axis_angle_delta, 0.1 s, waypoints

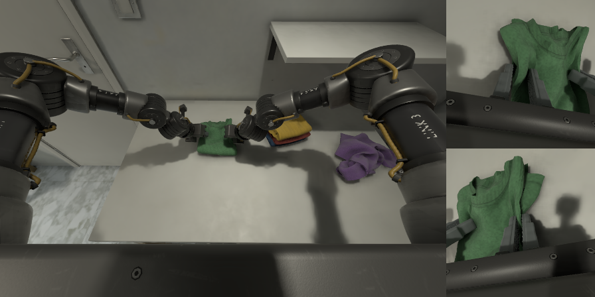R 592 -31 21, 53 34 -78, 15 -94 -30, 7. L 596 91 21, 50 -36 -79, -22 -93 29, 25. Base. Head 0 54. Camera 121 0 573, 58 0 -81, 0 -100 0

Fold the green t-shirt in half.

right position: 0.0 0.1 -0.4; rotation: -0.74 0.65 -0.16 0.6; gripper: 0.6
left position: 0.2 -0.3 -0.2; rotation: -0.85 -0.01 -0.53 4.9; gripper: 1.7
base: 0.0 0.0 0.0
head: -0.4 -1.0
